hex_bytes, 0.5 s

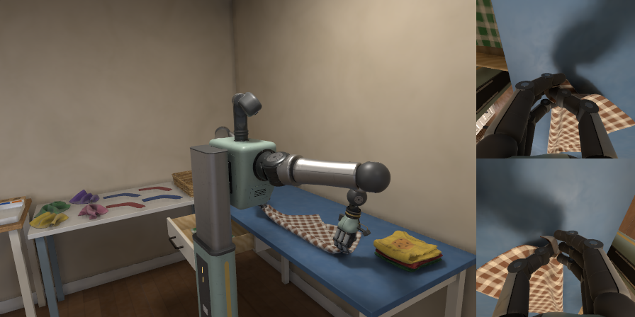R 417 658 1207, -17 98 6, -85 -11 -52, 2, tips 0 -8 143, 23 7 146, 0 12 147, -23 8 146. L 113 642 1712, -3 98 -17, 85 11 51, 0, tips 0 -2 140, 23 6 141, 0 -13 149, -23 4 142. Base. Camera 1559, -1 21 98, 100 5 0

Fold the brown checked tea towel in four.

8267EE890800800800E248007C080880084F80880085080D800842802800800800800800800FFF800800800800800800800800800800800800800800800
